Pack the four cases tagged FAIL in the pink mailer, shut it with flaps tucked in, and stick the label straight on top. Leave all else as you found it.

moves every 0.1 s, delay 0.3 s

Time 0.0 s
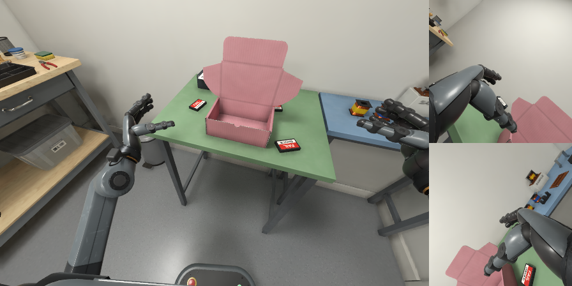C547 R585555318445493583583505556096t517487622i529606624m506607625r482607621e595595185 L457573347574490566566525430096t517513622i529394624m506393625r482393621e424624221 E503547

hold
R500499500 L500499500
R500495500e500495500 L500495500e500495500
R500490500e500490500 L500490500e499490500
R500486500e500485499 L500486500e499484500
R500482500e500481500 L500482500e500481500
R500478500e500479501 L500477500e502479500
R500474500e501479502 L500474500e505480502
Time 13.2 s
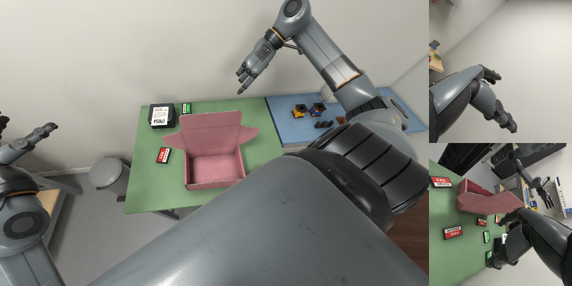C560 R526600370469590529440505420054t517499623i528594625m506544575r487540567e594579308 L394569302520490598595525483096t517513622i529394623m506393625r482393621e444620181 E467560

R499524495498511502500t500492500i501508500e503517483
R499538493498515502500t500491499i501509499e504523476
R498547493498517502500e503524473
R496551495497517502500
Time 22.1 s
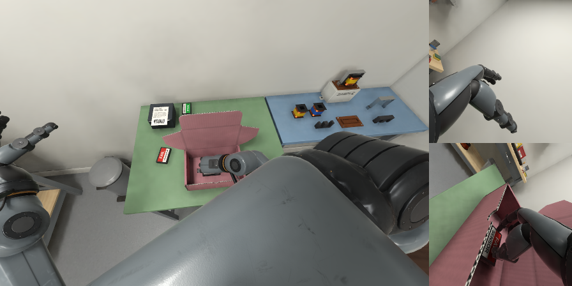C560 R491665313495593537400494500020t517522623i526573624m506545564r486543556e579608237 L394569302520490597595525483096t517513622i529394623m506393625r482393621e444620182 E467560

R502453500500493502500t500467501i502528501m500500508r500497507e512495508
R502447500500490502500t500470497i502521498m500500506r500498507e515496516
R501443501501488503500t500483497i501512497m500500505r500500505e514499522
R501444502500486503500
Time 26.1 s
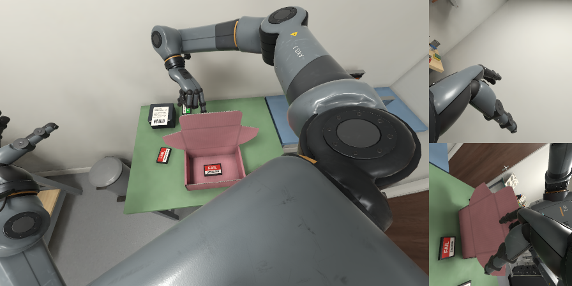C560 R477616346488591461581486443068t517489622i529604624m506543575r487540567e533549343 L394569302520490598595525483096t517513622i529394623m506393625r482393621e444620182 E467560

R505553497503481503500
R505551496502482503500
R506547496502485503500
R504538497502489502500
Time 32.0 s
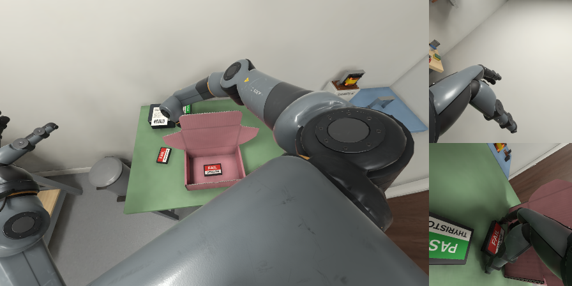C560 R480671343501593463599495489059t517494624i528597625m506543575r487540567e516573335 L394569302520490598595525483096t517513622i529394623m506393625r482393621e444620181 E467560

Rt500502501
Rt501507502i499492501m500500497r500500497
Rt502511502i499486501
R502499500t502512501i499487501m500500497r500500497
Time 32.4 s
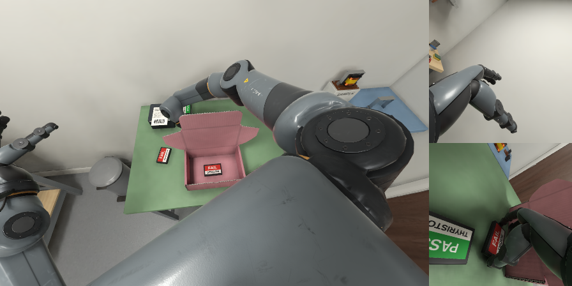C560 R480671343501593463599495489051t516500624i528592625m506543575r487540567e516574335 L394569302520490598595525483096t517513622i529394623m506393625r482393621e444620181 E467560

R511491503499504501500t502513501m500500497r500500497
R523483508499509502500i499488500m500500497r500500497
R537482512498514503500m500500497r500500497
R547486513497517503500m500500497r500500497
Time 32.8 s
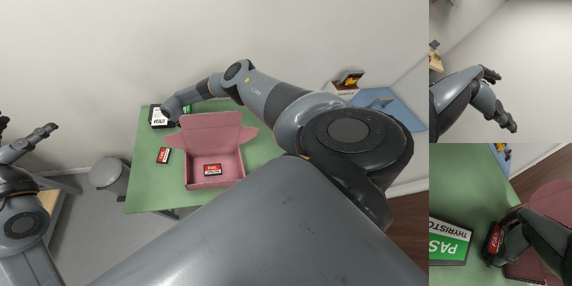C560 R482670343500593462599495487051t516500624i528590625m506544571r487540563e519572336 L394569302520490598595525483096t517513622i529394623m506393625r482393621e444620181 E467560

R551490513497519503500
R549492511497519503500m500500497r500501498
R548494509497519503500e546487498
R548495507498519503500
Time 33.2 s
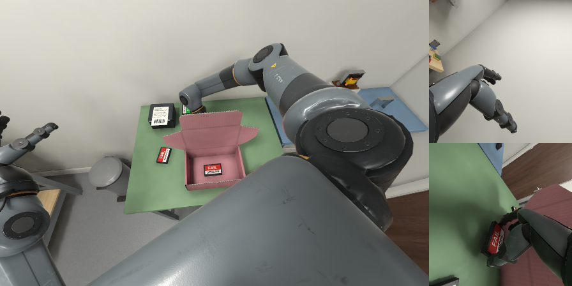C560 R501663349485591462592499461051t516500624i528590625m506544567r487540559e540565341 L394569302520490597595525483096t517513622i529394623m506393625r482393621e444620181 E467560

R547495506499519503500m500501498r500501498
R547495504499519503500
R546494501499520502500
R544494498499520502500
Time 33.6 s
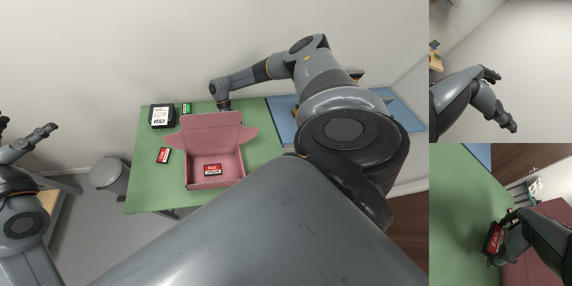C560 R519661352472589465580501439051t516500624i528590625m506544565r487542558e560560338 L394569302520490597595525483096t517513622i529394623m506393625r482393621e444620181 E467560

R542493494500519501500
R540492490501519500500
R537491486501519500500
R534490482501519499500
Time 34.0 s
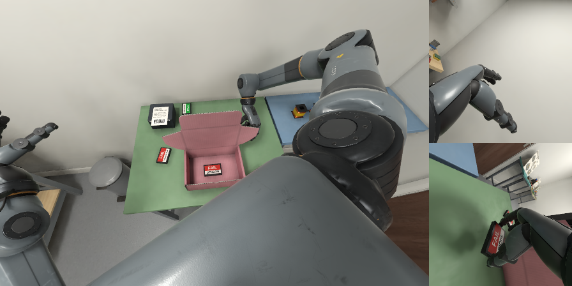C560 R539658351460588476555503417051t516500624i528590625m506545564r487542556e576555331 L394569302520490597595525483096t517513622i529394623m506393625r482393621e444620181 E467560

R530489477502519498500
R524488473502519497500
R518488470502519497500
R513488468502519496500
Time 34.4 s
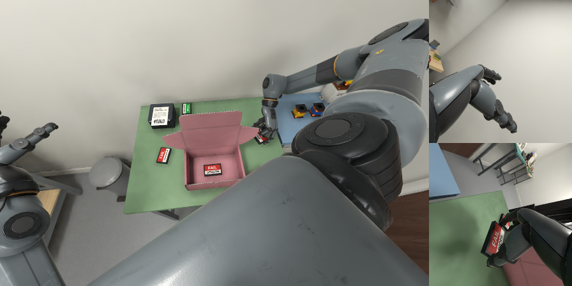C560 R553654343457590491530504405051t516500624i528590625m506545564r487542556e590545321 L394569302520490597595525483096t517513622i529394623m506393625r482393621e444620181 E467560

R506488467501519496500
R500487466501519496500
R492488467501519496500
R484489470501519497500
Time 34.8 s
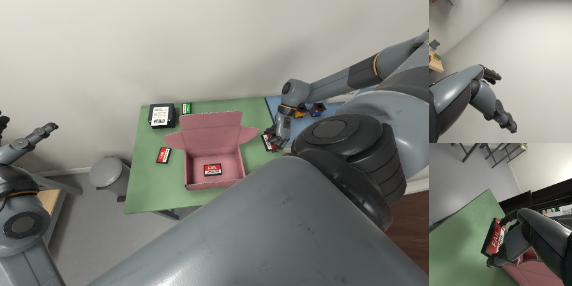C560 R557650331461592503505506400051t516500624i528590625m506545564r487542556e597533310 L394569302520490597595525483096t517513622i529394623m506393625r482393621e444620181 E467560

R477491474500519498500
R472492477500519499500
R466494481499519500500
R461495485499519501500
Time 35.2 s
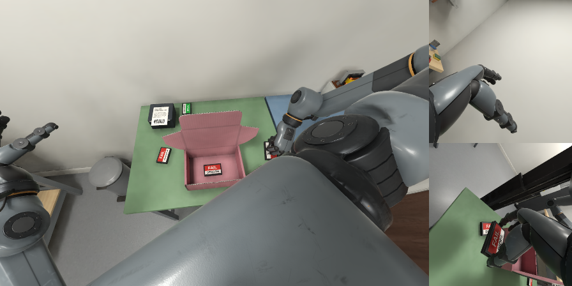C560 R550644318470594516473508404051t516500624i528590625m506545564r487542556e600524301 L394569302520490597595525483096t517513622i529394623m506393625r482393621e444620182 E467560

R457497489499519503500
R454499492499519503500
R451503495499519504500
R450506497499518504500
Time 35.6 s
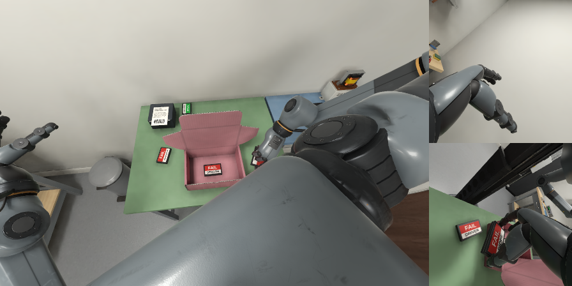C560 R533643312474594523447506415051t516500624i528590625m506545564r487542556e600523299 L394569302520490598595525483096t517513622i529394623m506393625r482393621e444620182 E467560

R459507499499514504500
R469507501499510504500
R476507501500508503500
R477507501500508502500
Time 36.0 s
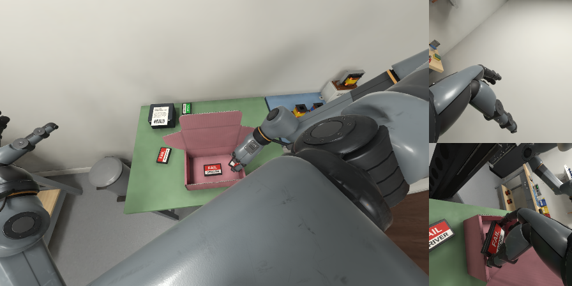C560 R516644311476594526429502429051t516500624i528590625m506545564r487542556e599532307 L394569302520490598595525483096t517513622i529394623m506393625r482393621e444620181 E467560

R477510500500507502500
R476514500500507502500
R477517501500507502500
R477518503500508503500
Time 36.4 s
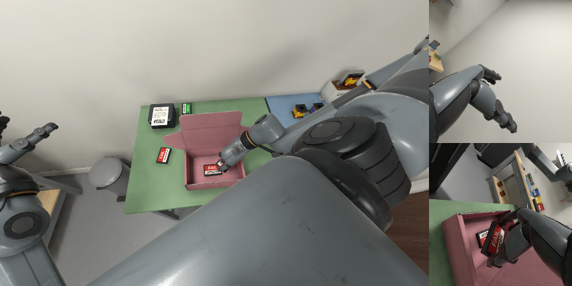C560 R505649311477593528421498439051t516500624i528590625m506545564r487542556e597540312 L394569302520490598595525483096t517513622i529394623m506393625r482393621e444620182 E467560

R480521503500507502500
R484524502500505502500
R490520501500503501500
R495515500
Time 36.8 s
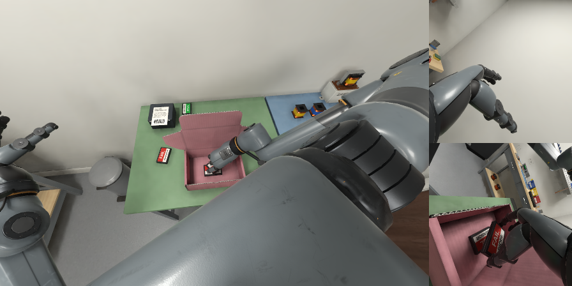C560 R496658312477593530415496448051t516500624i528590625m506545564r487542556e597558313 L394569302520490598595525483096t517513622i529394623m506393625r482393621e444620181 E467560

R498511500
R499510500500500501500
R499510500t503512501r500501500
R499510500
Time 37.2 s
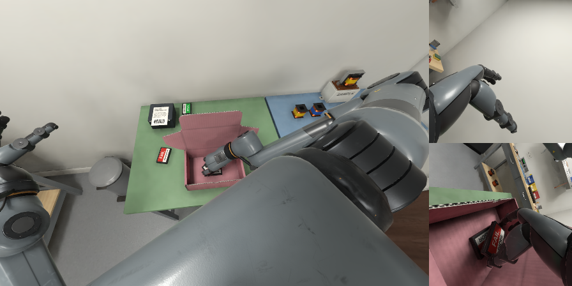C560 R494663312477593530414495450051t516500624i528590625m506545564r487542556e596567312 L394569302520490598595525483096t517513622i529394623m506393625r482393621e444620181 E467560

R498506500
R500504500
hold
hold
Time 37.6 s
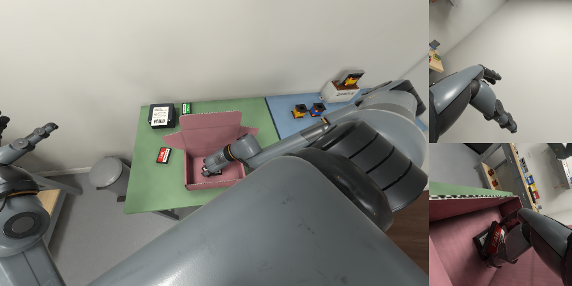C560 R493667312476592530414494450051t517499624i527590625m506545564r486543556e595570312 L394569302520490597595525483096t517513622i529394623m506393625r482393621e444620182 E467560

hold
Rt503514501i499488500
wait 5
Rt502513501i499488500
hold
hold
Rt502511500i499489500
R501501501t501505500i500495500
R501500501t500499500i500501500
R500496500500501500500t500498500
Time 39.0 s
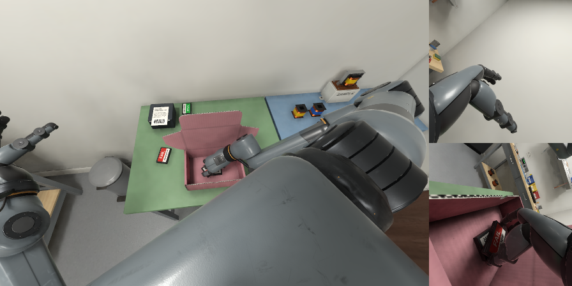C560 R493667312476593530414494450047t517502624i527588625m506545564r486543556e596570312 L394569302520490598595525483096t517513622i529394623m506393625r482393621e444620182 E467560

R499483499499502501500t500498500i500502500
R498469498498502503500t500498500i500502500
R496457497495504506500t500496500i500504500
R494449496493505508500t500490498i501512499m500499505r500498504
R492446496491507510500t501489498i501510500m500499507r500497506
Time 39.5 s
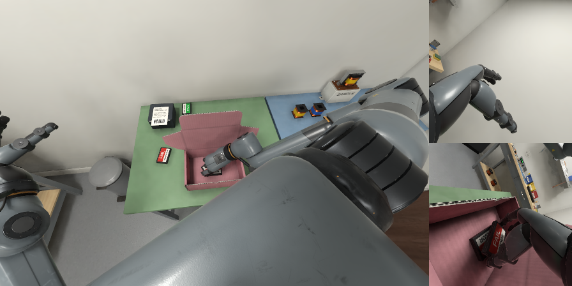C560 R493658312474592528412490453053t516498624i528591625m506545564r486543556e597566311 L394569302520490598595525483096t517513622i529394623m506393625r482393621e444620181 E467560

R491447497490508511500t501493499i501508499m500499507r500498507
R490447499489509511500t500499500m500500506r500500506
R489447501488509510500r500500504
R489446505487508509500t500501500m500501503e507484486
